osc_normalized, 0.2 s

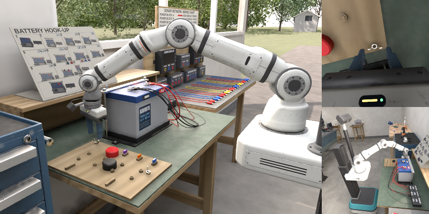R 713 270 58, 8 -11 -99, 99 -14 10, 48. Base. Camera -48 1008 487, 50 -82 -30, -85 -52 1

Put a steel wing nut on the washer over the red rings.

[0.001, -0.001, -0.008, 0.000, 0.000, 0.000, 0.13, 0.000, 0.000, 0.000]
